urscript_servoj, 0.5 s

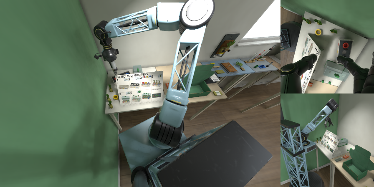R joints 49 45 85 108 133 -73 -130, 643 88 318, 1 2 -100, 100 1 1, 58, tips 0 -42 176, 30 125 157, 0 40 178, -30 119 162. Torso joints 503. Base. Camera 3 171 843, 51 -26 -82, -46 -89 0
servoj([0.8626, 0.7933, 1.4866, 1.8773, 2.3174, -1.2746, -2.2763])
rq_move(157)
set_thumb([0.000, -0.042, 0.176])
set_index([0.030, 0.125, 0.157])
set_middle([0.000, 0.040, 0.178])
set_ring([-0.030, 0.119, 0.162])
set_torso([0.503])
set_base([0.000, 0.000, 0.0000])

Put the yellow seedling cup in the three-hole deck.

servoj([0.6780, 0.7782, 1.3624, 2.0465, 2.1928, -1.1913, -2.0957])
set_middle([0.000, 0.041, 0.178])
set_ring([-0.030, 0.124, 0.157])
set_torso([0.504])
